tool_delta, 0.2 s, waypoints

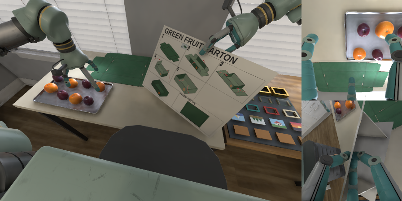R 197 230 382, -73 68 -1, 63 69 34, 0, tips 0 -9 146, 6 4 146, -4 7 145. L -292 359 378, 0 100 0, -95 0 -31, 142, tips 0 82 147, 71 -41 147, -71 -41 147. Base. Head 12 54. Camera 524, 0 81 59, 100 0 0

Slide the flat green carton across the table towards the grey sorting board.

R495528465491525526523t500522486i474485477m523483479 L498498501 B500500500 E500500
